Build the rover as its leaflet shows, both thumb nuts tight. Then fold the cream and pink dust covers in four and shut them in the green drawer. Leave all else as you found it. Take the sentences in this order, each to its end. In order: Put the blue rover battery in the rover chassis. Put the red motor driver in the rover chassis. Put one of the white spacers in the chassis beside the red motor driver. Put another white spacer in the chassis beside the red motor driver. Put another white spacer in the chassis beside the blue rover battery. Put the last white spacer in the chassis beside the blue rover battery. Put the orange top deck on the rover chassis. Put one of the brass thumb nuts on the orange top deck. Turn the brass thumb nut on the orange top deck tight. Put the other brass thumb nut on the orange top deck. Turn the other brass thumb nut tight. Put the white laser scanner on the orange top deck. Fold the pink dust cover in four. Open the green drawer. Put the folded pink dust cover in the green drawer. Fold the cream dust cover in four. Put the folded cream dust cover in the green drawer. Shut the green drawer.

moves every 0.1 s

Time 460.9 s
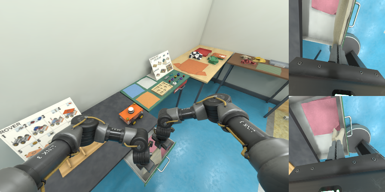C542 R523683329500600500574500433002e574583326 L499683303510599511574500432002e436596309 E495542

R509483492 L509483492e513487506
R510483491 L510482491e517481509
R510483491 L509482491e517481508
R510484491 L510484491e517483506
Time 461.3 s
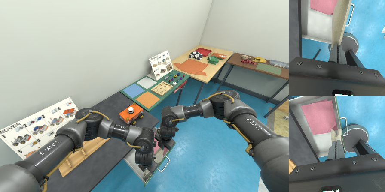C542 R526676325500600501574501433002e579578327 L503676300510599511574500432002e441590312 E495542

R510486490 L511487490e519482505
R512491488 L512491488e520487502
R514495487 L513494487e519495499
R515498487 L515498486
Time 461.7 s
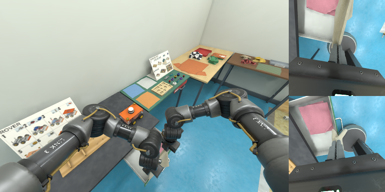C542 R532673320500600500574500433002e585576326 L508673295510599510574500432002e449585313 E495542

R516500486 L516500485
R516500486 L516501485
R515501486 L515501485
R514503487 L514502487
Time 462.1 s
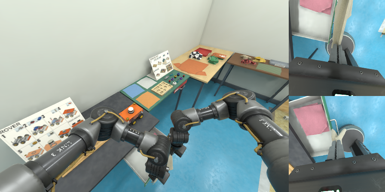C542 R538673315500600500574500433002e591576324 L515673289510599510574500432002e457587311 E495542

R511506489 L511505489
R508511493 L507511493
R503516497 L503516497
R501518500 L500518500
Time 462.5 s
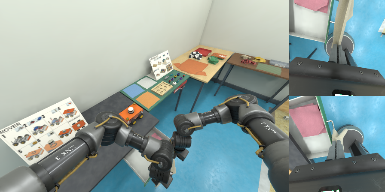C542 R541678312500600500574500433002e594580322 L518678287509599510574500432002e461590308 E495542

R499518500 L499518500e495515494
R499514501 L499514501
R499509500 L499509500
R499504500 L499504500
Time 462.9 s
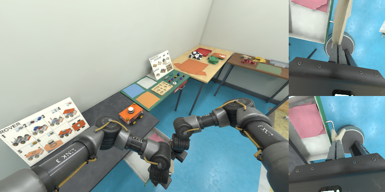C542 R541683312500600500574500433002e594584321 L518683287510599510574500432002e460595306 E495542

hold
R500500500
hold
hold
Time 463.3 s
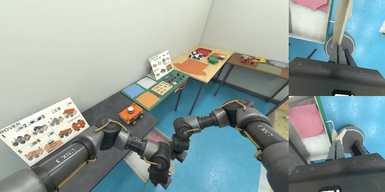C542 R541683312500600500574500433002e593584321 L517683287510599510574500432002e459595306 E495542

hold
hold
hold
hold
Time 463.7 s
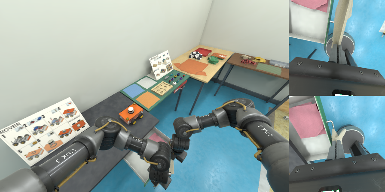C542 R541683312500600500574500433002e593584321 L517683287510599510574500432002e459595306 E495542

hold
hold
hold
hold
